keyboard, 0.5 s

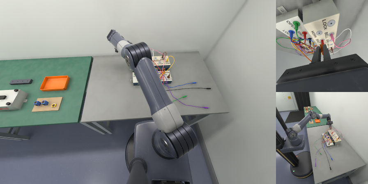R -4 572 643, 66 74 6, -10 0 100, 11. Base. Camera 739, 0 87 49, 100 0 0

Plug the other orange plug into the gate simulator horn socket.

> f20 x11
